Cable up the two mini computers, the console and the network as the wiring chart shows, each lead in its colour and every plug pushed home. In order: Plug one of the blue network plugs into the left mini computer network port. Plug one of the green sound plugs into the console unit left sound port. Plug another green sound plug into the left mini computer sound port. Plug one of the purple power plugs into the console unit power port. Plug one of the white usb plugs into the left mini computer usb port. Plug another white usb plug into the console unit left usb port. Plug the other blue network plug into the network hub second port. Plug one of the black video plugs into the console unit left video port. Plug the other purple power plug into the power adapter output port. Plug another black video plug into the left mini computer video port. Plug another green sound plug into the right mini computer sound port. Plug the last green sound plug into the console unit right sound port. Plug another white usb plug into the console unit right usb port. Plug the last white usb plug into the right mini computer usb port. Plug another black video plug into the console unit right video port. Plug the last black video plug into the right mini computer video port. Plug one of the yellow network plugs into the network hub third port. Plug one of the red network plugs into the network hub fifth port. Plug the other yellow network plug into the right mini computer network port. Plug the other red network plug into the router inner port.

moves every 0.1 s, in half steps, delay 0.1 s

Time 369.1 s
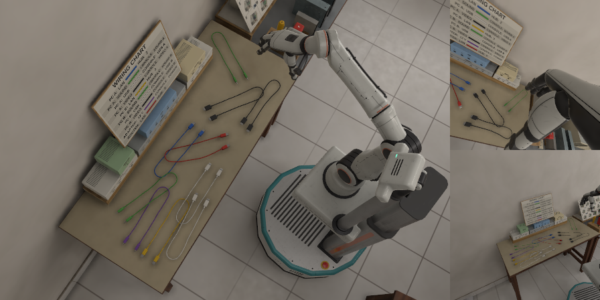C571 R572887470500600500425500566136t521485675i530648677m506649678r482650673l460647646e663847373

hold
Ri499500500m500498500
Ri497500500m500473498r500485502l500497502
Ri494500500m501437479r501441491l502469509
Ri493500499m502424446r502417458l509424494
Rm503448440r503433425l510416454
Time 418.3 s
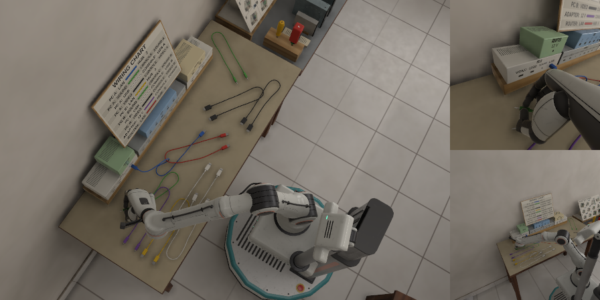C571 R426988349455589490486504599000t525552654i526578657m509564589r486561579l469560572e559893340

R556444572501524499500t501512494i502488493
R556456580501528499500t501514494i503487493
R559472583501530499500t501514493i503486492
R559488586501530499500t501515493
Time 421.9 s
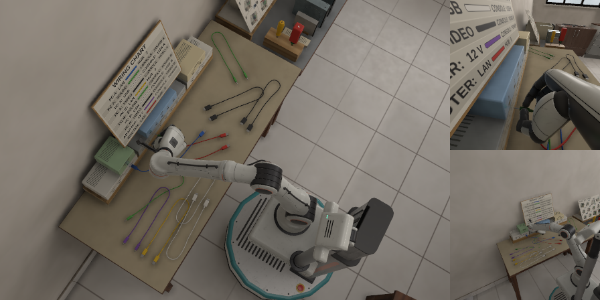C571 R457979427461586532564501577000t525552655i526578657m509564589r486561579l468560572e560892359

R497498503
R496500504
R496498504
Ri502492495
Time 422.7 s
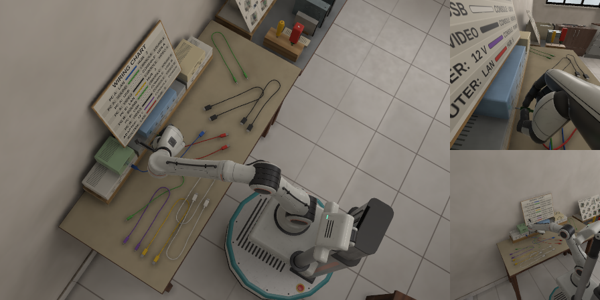C571 R455979427461586532564501577000t524552655i526578657m509564589r486561579l468560572e559893359

Rt503515493i503486492
hold
R499496504
R500496506500498500500
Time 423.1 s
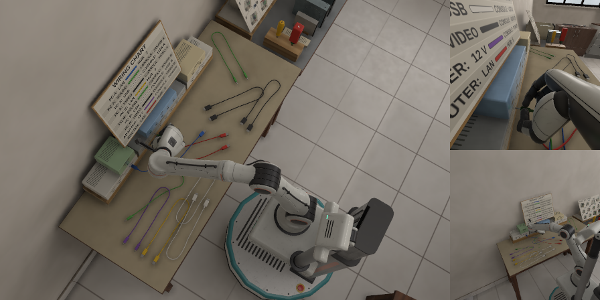C571 R455979427461586532564501577000t523553654i527578657m509564589r486561579l468560572e559893359

R502498504
R502500504
hold
R499498501
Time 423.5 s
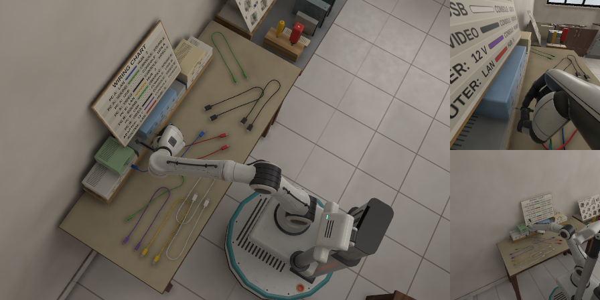C571 R456979427460586532563501577000t523553654i527578657m509564589r486561579l468560572e559893359

hold
hold
Rt505514493
R497496503500502500500
R496494502500504500500
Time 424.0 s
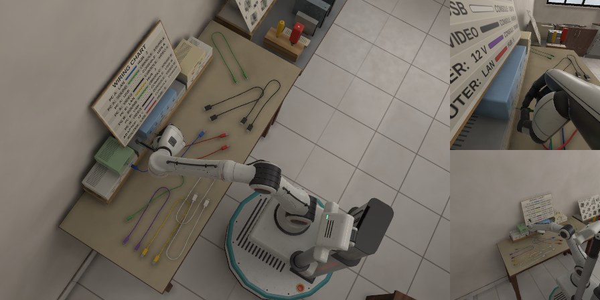C571 R456979427461586532563501577000t523553654i527578657m509564589r486561579l468560572e559893359

R499492501
R500492503
R499494501
R496494499
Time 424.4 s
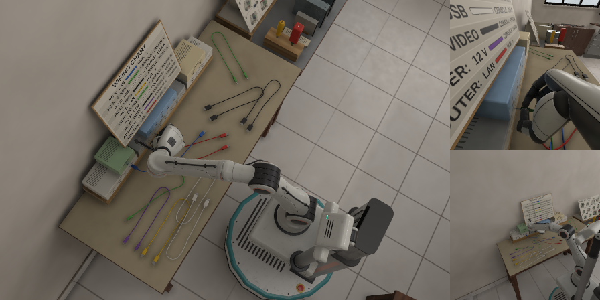C571 R455978427461586533565500576000t524553654i527578657m509564589r486561579l468560572e559893359

R497496500
R502500504
hold
hold
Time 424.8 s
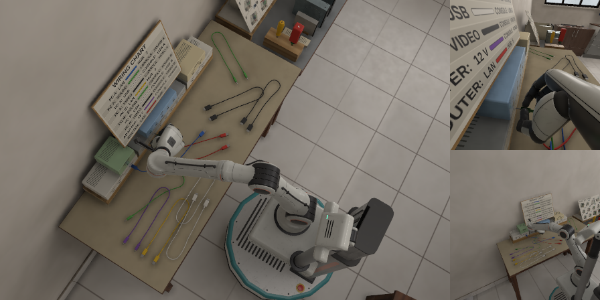C571 R455978427461586533565500576000t524553654i527578657m509564589r486561579l468560572e559893359

R500498503
hold
hold
hold
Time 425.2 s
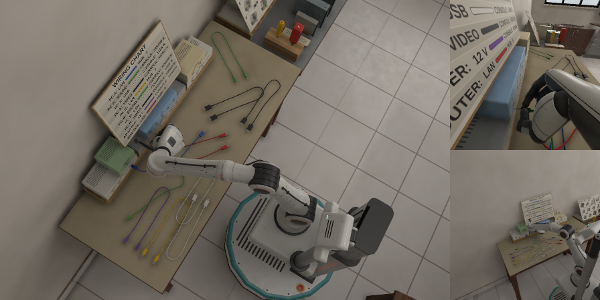C571 R455979427461586533565500576000t524553654i527578657m509564589r486561579l468560572e559893359

R497500503500504500500
R499500504
R502502507
hold
